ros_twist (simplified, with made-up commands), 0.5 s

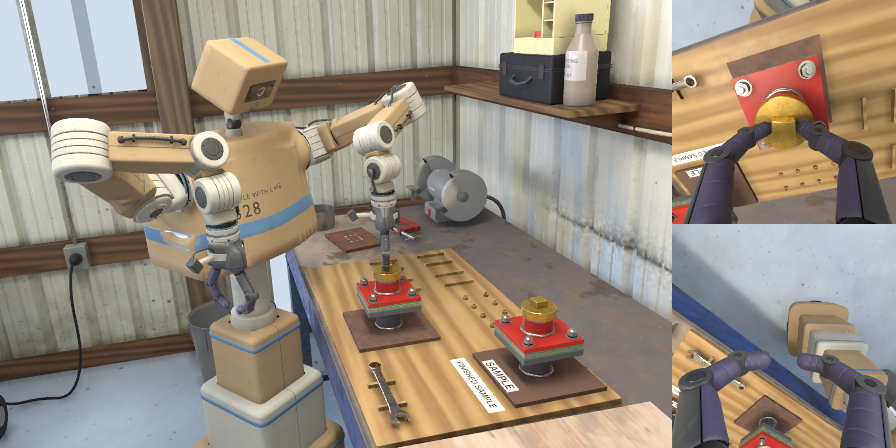R 301 -304 242, 0 1 -100, -100 0 0, 24, tips 0 -21 130, 0 20 130. L 348 140 192, 0 -1 -100, -59 81 -1, 26, tips 0 22 146, 0 -20 147. Base. Camera 1109 -952 740, -61 73 -32, 78 62 -7

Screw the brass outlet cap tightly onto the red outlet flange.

right_twist: {linear: {x: 0.000, y: 0.000, z: 0.000}, angular: {x: 0.00, y: 0.00, z: 0.00}}
right_gripper: {position: 0.025}
right_thumb: {thumb_x: 0.000, thumb_y: 0.000, thumb_z: 0.000}
right_index: {index_x: 0.000, index_y: 0.000, index_z: 0.000}
left_twist: {linear: {x: -0.001, y: 0.000, z: 0.000}, angular: {x: 0.00, y: 0.00, z: 0.00}}
left_gripper: {position: 0.004}
left_thumb: {thumb_x: 0.000, thumb_y: -0.050, thumb_z: -0.022}
left_index: {index_x: 0.000, index_y: 0.072, index_z: -0.039}
cmd_vel: {linear: {x: 0.000, y: 0.000}, angular: {z: 0.000}}
